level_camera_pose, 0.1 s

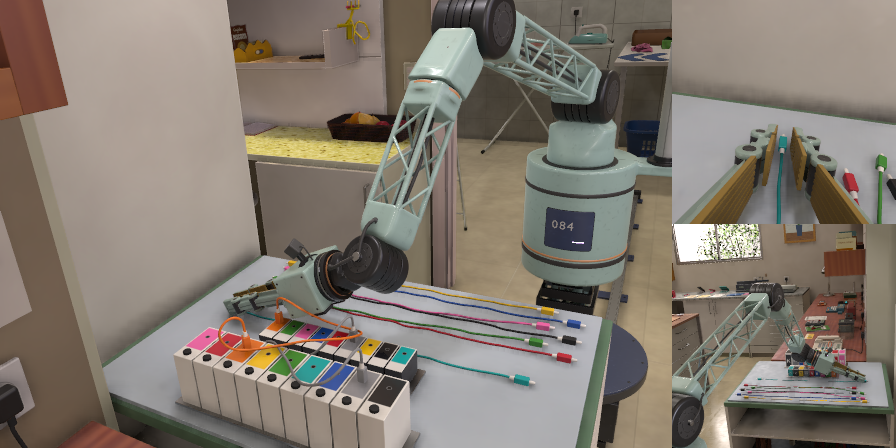R -234 560 999, -80 41 44, 48 -1 87, 20. Base. Camera 597, -3 38 93, 100 7 0
R442640500420541544548499587020 B500500500

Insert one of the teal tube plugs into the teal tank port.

R442641500420541544548500588020
